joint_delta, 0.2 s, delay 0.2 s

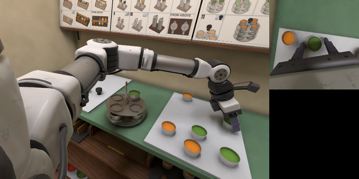R joints -30 93 95 96 84 52 6, 788 -271 42, 18 -50 -85, -94 -34 0, 66. Torso joints 627. Camera 274 -114 364, 78 40 -48, 48 -88 5

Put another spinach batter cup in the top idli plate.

R500500500500500500500475
